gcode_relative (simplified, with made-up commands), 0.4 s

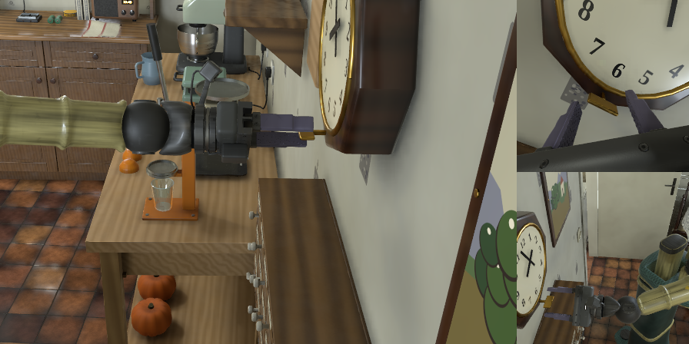R -38 -703 1553, -72 -69 0, -50 52 69, 62. Camera -528 -45 1937, 57 -66 -48, -74 -67 5

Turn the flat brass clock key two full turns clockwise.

G91 G1 X-0.4 Y0.1 Z-0.1 A32.5 B27.3 C8.3 S41.0
